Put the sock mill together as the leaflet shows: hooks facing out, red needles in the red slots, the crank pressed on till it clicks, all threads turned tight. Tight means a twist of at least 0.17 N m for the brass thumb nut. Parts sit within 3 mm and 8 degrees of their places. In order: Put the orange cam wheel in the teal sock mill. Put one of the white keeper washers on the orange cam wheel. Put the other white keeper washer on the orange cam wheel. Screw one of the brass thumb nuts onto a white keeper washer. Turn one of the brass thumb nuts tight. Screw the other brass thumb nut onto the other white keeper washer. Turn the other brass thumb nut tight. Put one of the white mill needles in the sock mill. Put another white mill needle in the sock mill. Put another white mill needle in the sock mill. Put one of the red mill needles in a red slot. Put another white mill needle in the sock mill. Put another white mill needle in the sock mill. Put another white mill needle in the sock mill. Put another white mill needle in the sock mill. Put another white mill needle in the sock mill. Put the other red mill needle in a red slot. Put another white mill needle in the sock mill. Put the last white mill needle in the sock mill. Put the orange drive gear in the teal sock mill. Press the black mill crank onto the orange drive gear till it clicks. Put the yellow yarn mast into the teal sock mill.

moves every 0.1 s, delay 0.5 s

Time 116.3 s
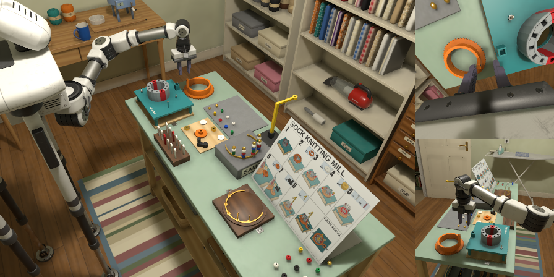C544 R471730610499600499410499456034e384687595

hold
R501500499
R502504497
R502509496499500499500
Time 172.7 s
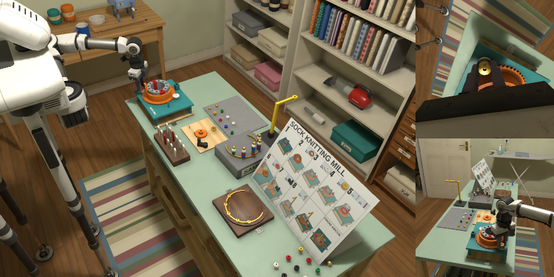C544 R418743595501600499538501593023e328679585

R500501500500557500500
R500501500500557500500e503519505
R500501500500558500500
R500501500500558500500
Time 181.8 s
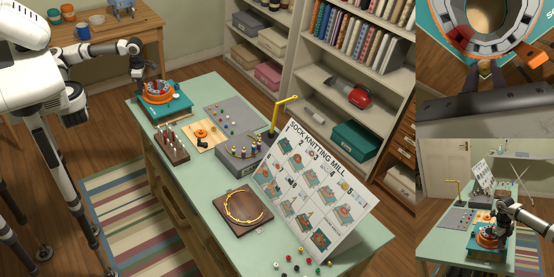C544 R418743595500600499489499401025e329697590

R500500500500501500512
hold
hold
hold
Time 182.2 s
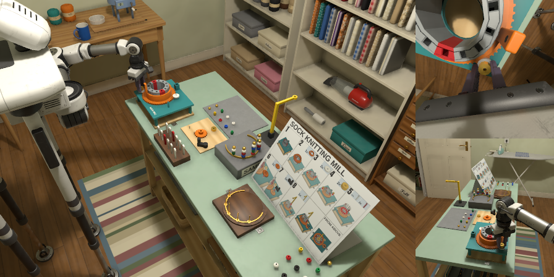C544 R418743595500600499458499409023e329697591

R500499500
R500490500
R501479499e501483498
R508469499500499500500e506464496
R518465500500496500500e517462499
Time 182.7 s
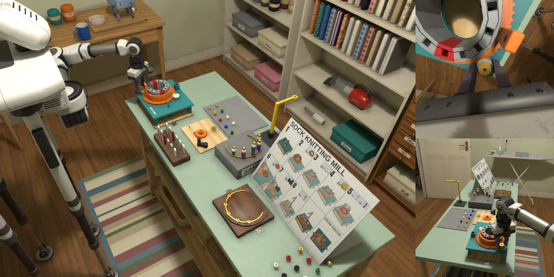C544 R418743595500600499457499410035e329697591

R534471499500491500500e532471505
R547482497500486500500
R553493494500481500500
R554501491500477500500e552497510
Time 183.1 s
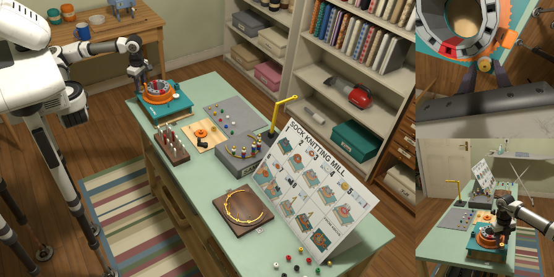C544 R418739595500600499456499410035e329694590

R552506488500476499500
R551510486500476499500
R549510483501475500500
R548511479501475500500
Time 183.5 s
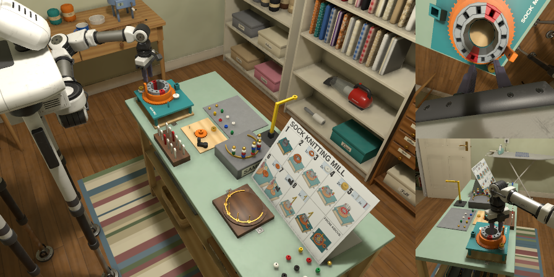C544 R431727595500600499468499405035e342681592

R547512476501475499500
R545511473500475499500
R542511470500475499500
R541511468500475499500
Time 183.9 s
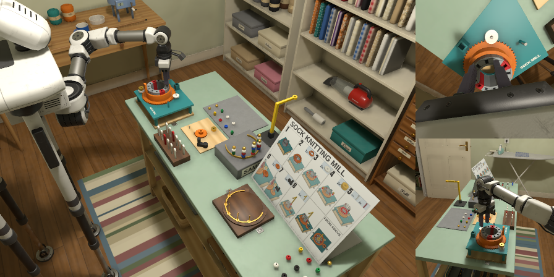C544 R453729590500600498502498400035e364679595

R539511465500476500500
R536511462500476500500
R533511460500475499500
R531513459500476499500
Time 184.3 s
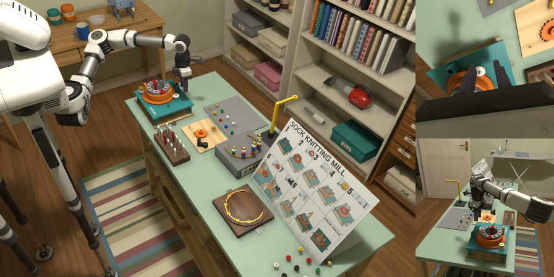C544 R474733580500600499539499408035e385677592

R529517458500480500500
R526522459500484500500
R518527468500490499500
R510529480500495499500
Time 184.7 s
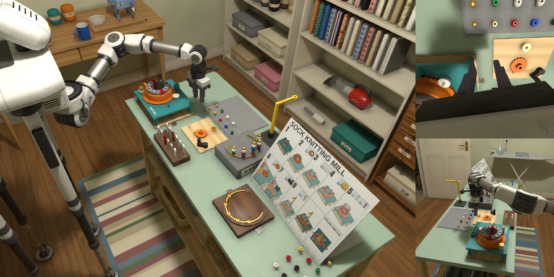C544 R491738565499600499569500428035e403677586

R505523491500498500500
R502515497
R500507500
hold
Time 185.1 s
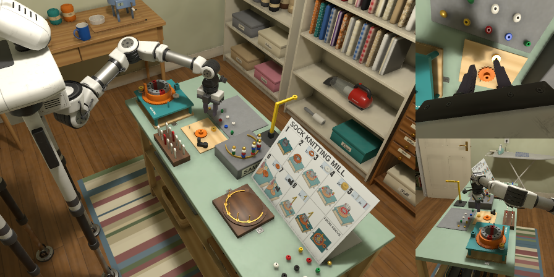C544 R503746547499600499588500452035e419679577

hold
hold
R499504500
R499508500
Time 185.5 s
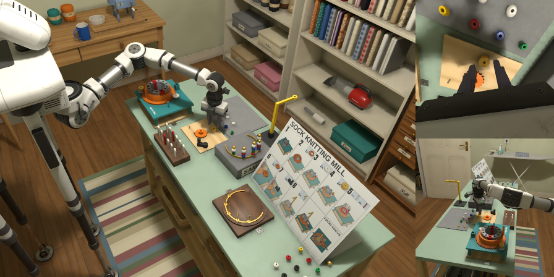C544 R506756542499600499590500457035e424684575

R500512501
R500513500
R500510500
R500506500
R500503501
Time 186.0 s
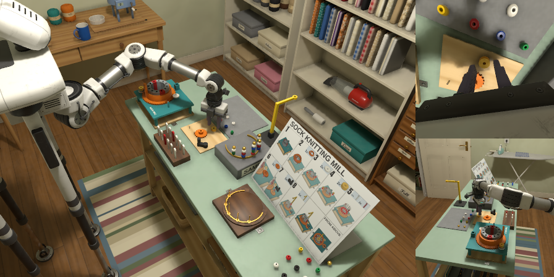C544 R506757542499600499590500457035e423684576

hold
hold
hold
R500500500500500500480
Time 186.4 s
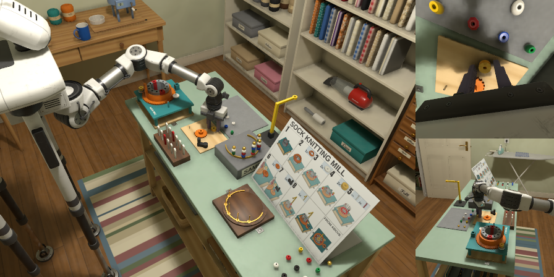C544 R506762542499600498590500457035e424687576

hold
hold
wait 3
R500494500
R499484501
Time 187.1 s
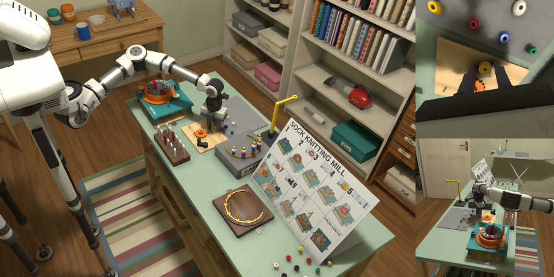C544 R506763542499600498590500457035e424687576

R491476508500495500490
R480472518500486500500
R472474526500477500500e468482517
R468478530500470500500e465493521
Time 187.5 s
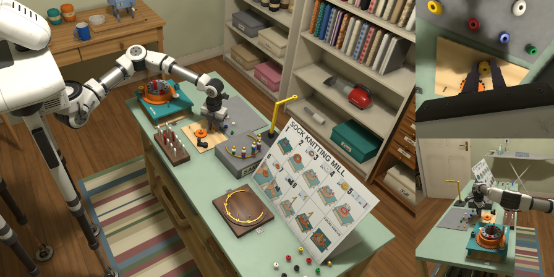C544 R506763542499600498590500457023e424687576

R467482530500466500500e463497521
R467484530500465501500e463501520
R468483531500465501500e463497516
R468483531499465500500e463498514
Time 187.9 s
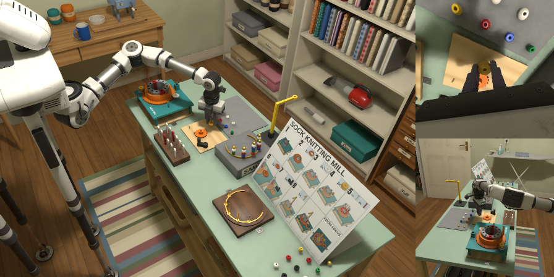C544 R502754546500600499594500465023e419681578

R468483531499465500500e462500513
R468483530500465501500e463495509
R468484530500467501500
R469485529500471500500
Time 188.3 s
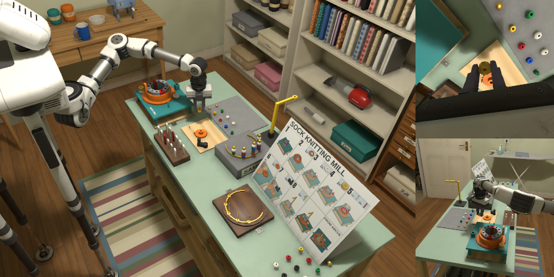C544 R488745559500600499599500513023e402679587

R473492526500478500500
R479503520500488501500
R487511512500495501500
R495514505
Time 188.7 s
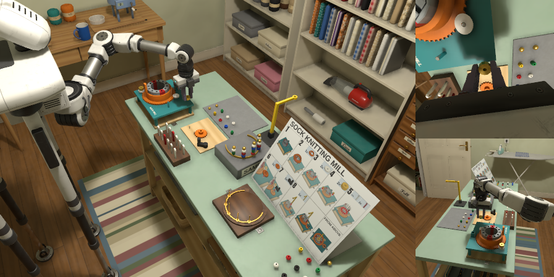C544 R474738572500600499579500561023e386678592

R499511502
hold
hold
hold
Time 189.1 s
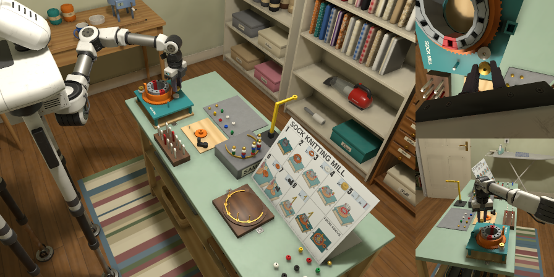C544 R462734583500600499555501583023e372674593

R500501499
R500502500
R500504500
R500505500
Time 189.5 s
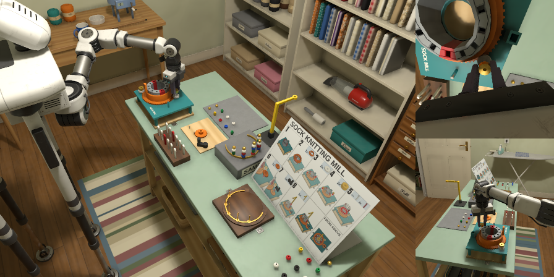C544 R461739584500600499554501584023e371676594

R500507500
R500508500
R500506500
R500502500
hold
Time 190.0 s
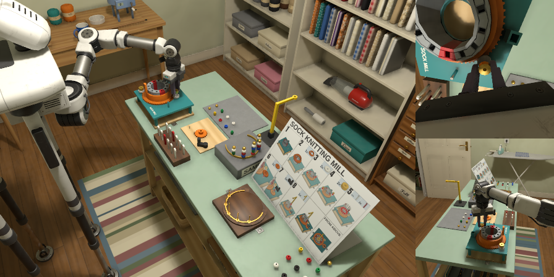C544 R461740584500600499554501584023e371676594

hold
R500501500500513500500
R500501500500528500500
R500501500500542500500
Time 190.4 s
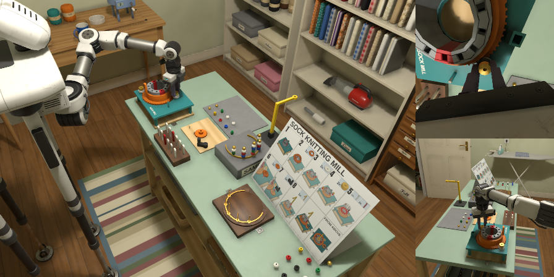C544 R461742584500600499554501584023e371677594

R500501500500552500500e500516505
R500501500500557500500
R500501500500558500500
R500501499500559500500
R500501499500559500500
